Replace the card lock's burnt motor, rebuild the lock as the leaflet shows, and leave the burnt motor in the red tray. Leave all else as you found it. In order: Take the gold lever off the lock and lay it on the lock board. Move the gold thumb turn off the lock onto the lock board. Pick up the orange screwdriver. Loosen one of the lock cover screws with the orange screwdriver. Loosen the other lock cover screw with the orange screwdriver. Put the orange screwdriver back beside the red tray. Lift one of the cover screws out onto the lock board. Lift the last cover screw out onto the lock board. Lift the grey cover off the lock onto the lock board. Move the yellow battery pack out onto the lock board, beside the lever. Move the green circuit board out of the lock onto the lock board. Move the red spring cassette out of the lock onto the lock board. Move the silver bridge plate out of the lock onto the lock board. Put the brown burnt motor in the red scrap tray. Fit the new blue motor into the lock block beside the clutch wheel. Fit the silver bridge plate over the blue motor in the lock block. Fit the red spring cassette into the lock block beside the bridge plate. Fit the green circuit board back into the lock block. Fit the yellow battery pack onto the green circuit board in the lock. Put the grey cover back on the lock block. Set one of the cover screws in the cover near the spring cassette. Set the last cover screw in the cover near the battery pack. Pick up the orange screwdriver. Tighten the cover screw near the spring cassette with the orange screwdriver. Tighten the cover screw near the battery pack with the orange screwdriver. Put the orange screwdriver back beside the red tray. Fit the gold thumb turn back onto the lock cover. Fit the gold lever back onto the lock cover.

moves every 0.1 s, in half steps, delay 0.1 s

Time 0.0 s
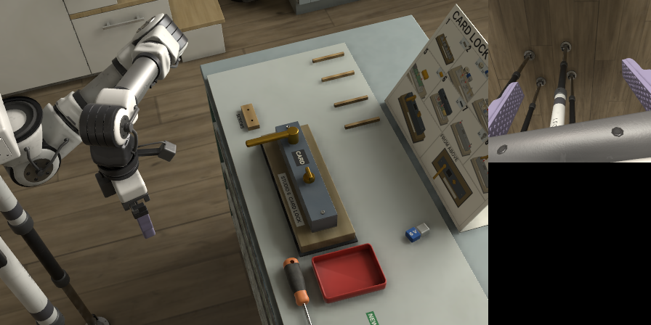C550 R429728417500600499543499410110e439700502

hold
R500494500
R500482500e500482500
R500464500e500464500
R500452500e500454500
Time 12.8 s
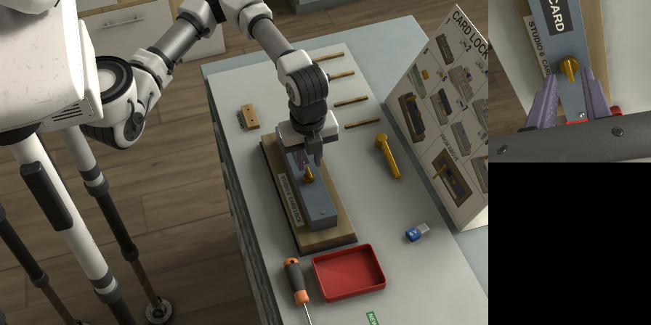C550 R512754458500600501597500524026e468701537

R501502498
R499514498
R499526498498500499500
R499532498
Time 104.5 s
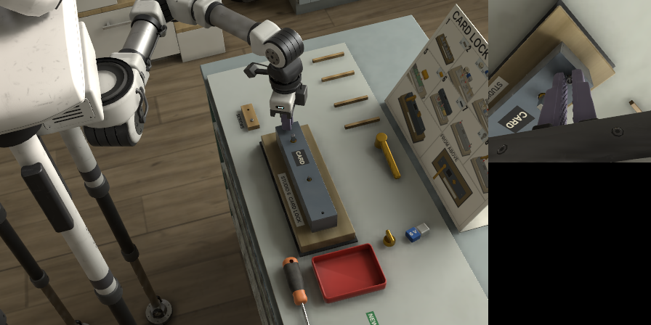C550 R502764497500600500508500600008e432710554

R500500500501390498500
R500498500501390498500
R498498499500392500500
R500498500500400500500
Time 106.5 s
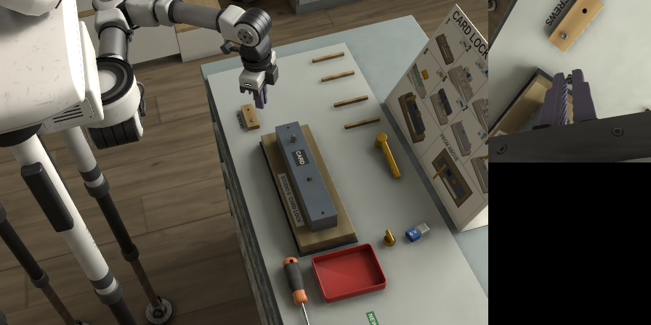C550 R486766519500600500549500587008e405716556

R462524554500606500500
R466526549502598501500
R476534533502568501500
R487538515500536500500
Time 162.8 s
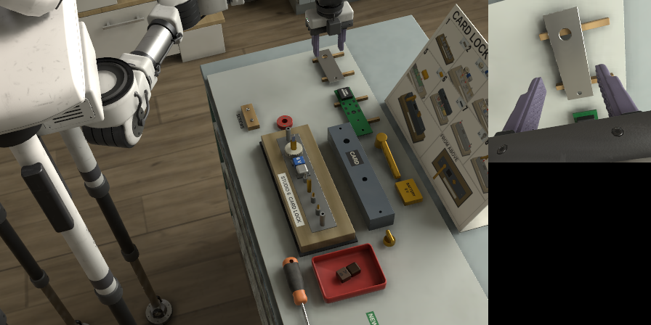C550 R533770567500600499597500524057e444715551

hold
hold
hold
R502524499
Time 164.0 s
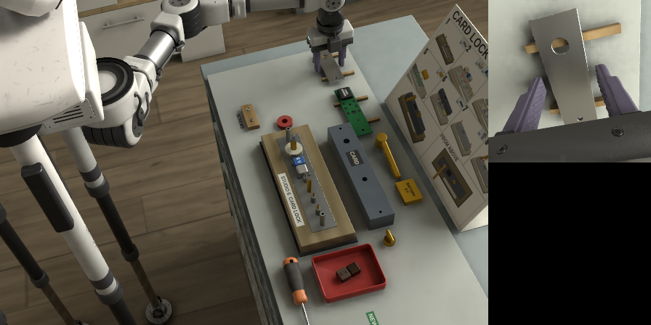C550 R533784566500600500597500524057e444721551

R500500500500500500476
hold
R500502500
hold
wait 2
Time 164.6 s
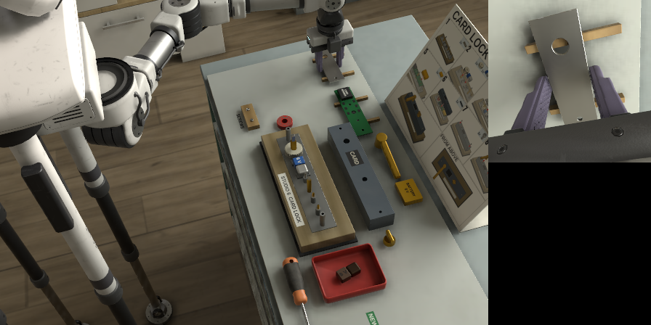C550 R533784566500600500597500524042e444722551

hold
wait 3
R500468500
R499438498
R493420479
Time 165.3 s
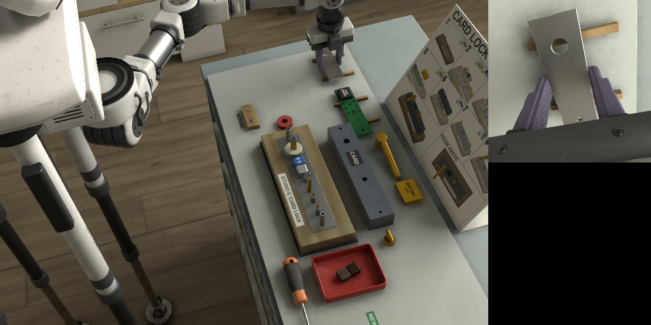C550 R533778566500600500597500524042e444718551

R486426453e484468506
R477448425e477484508
R471472405e471490508
R470484394e473492507
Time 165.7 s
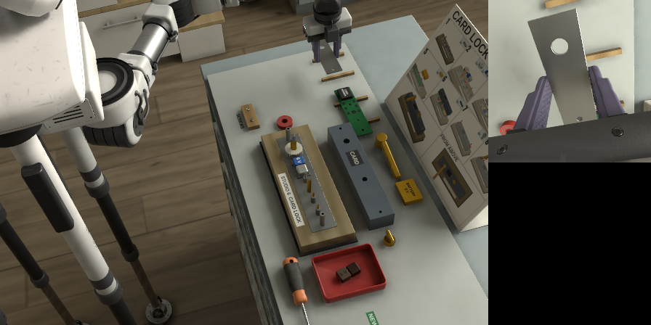C550 R529766552501600501597499524042e438713553

R468486391498500501500
R468484391
R466486391
R468484391
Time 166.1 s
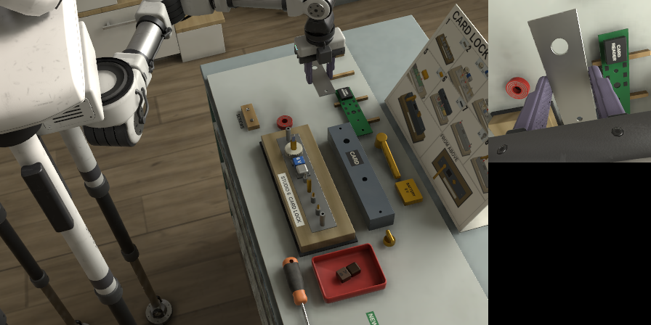C550 R522763529500600500597500524042e435712554

R468484391498502499500
R468484391
R468484391
R470486392
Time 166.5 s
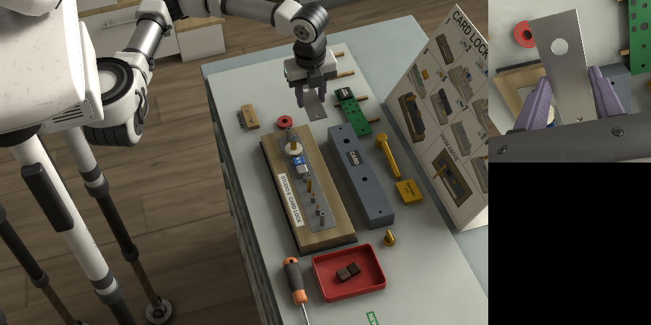C550 R516761509500600500597500523042e436710553

R470488392
R470494398e546498484
R472502407
R479508428
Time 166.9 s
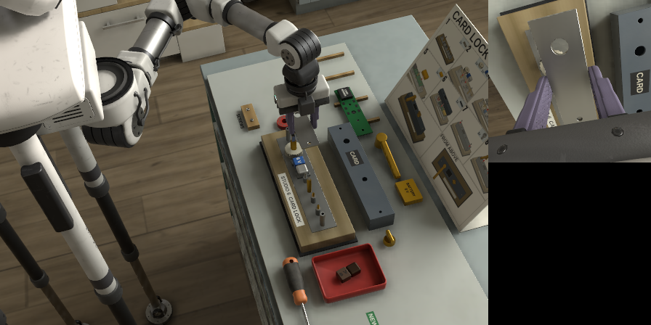C550 R509759484500600500597500523042e447708550

R485510448
R493506473
hold
hold
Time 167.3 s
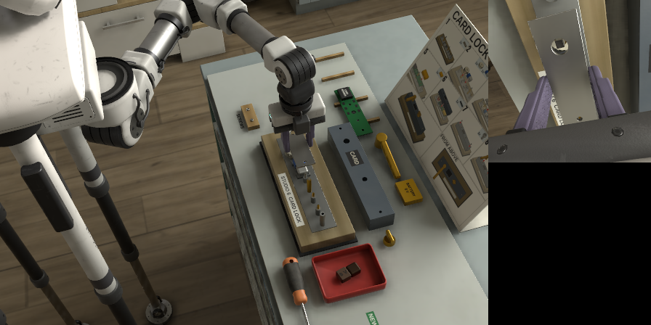C550 R507761477500600500597500523042e451708548

hold
R500500500
R498504499498502499500
R498508499
R499510502
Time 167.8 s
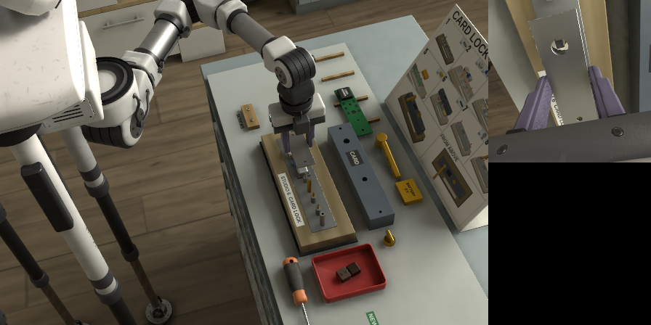C550 R507761477500600499598500522042e450709549

R499510502
R500510500
R500510500
R500510500
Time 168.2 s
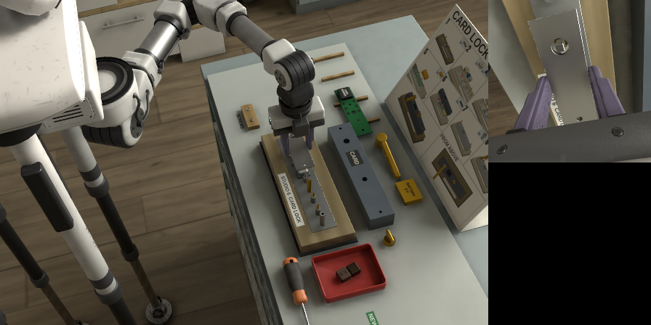C550 R507764478500600499598500522042e450710549

R500510500
R500510500
R500510500
R500510500
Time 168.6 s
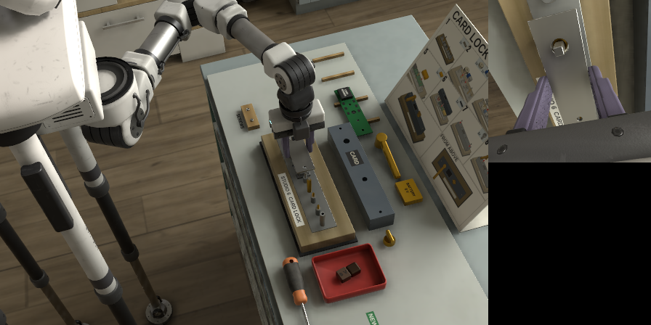C550 R507766478500600499598500522042e450711549

R500510500
R498510499
R498510499
R500510500
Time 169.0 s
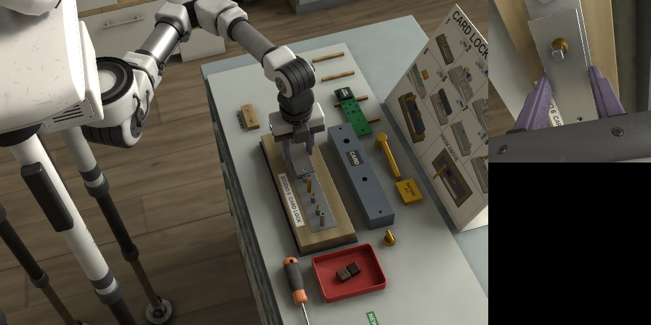C550 R507769478500600499598500522042e450712549

R500510500
R500510500
R498512499
R498512499
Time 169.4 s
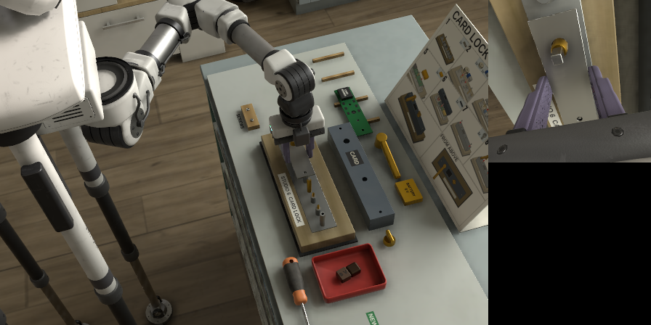C550 R507771478500600499597500522042e450713549

R498510499
R498510499
R498508499
R500498500500500500500
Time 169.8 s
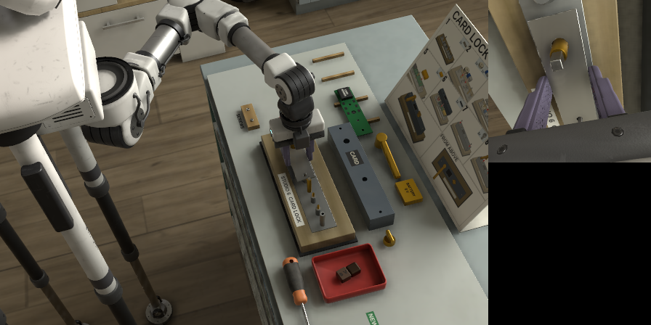C550 R507773478501600499597500523042e450714549

hold
hold
hold
hold
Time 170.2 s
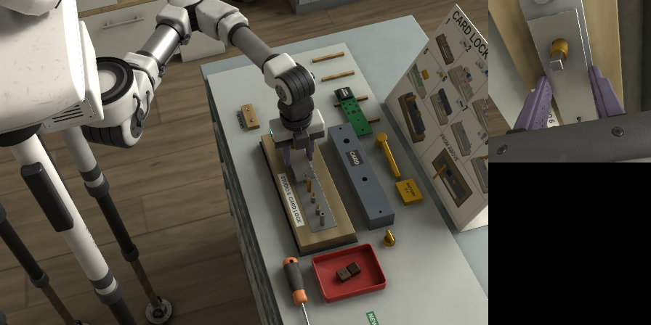C550 R507773478500600499597500523042e450714549

hold
R500500500500500500515
R498500499
hold
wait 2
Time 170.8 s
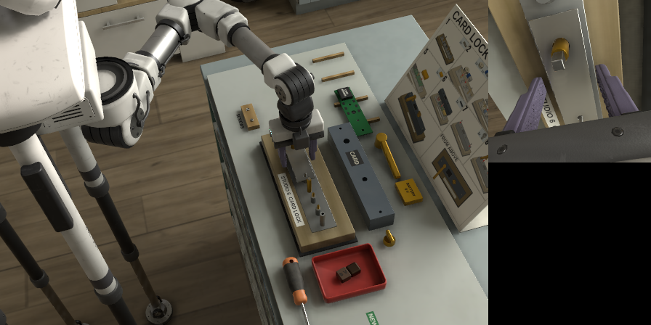C550 R507773478500600499597500523057e450714549

hold
R501470504
R500446516
R492462552
R486494586501500502497
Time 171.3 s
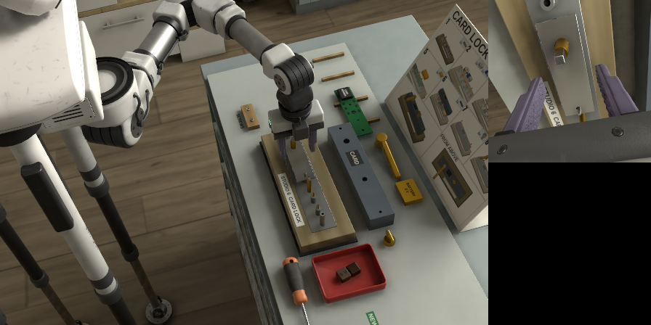C550 R506766482501600499597500522057e445711551

R486512602
R485518604
R485522604e416520518
R485524600e428522511
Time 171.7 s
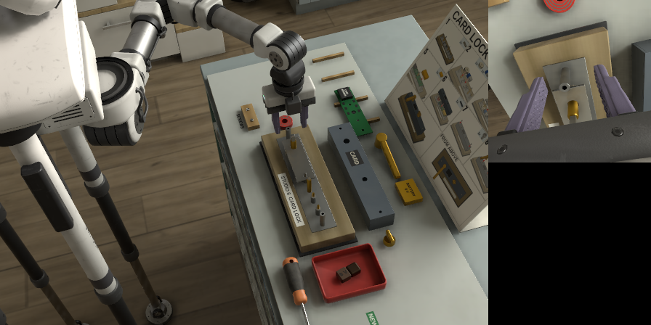C550 R503769504500600499597500523054e428713555

R488522588
R491516570
R493510540
hold
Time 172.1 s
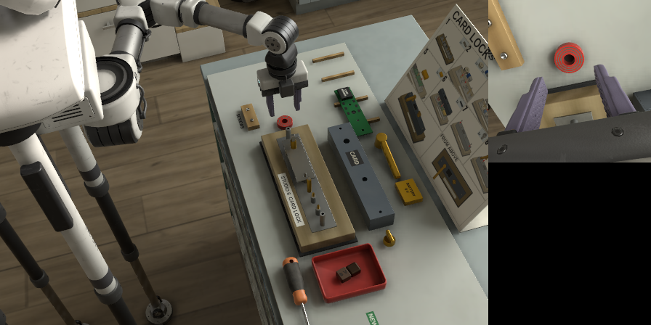C550 R501773519500600499597500523054e419716556

hold
hold
R502522499500498500500
R502544499
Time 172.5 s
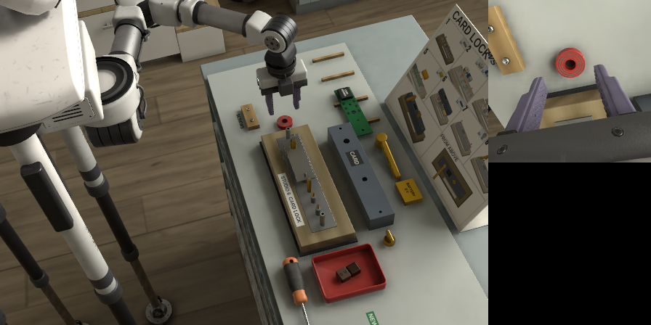C550 R501773519500600499597500523054e418716556

R501550498
R499544498
R501534498
R500522500
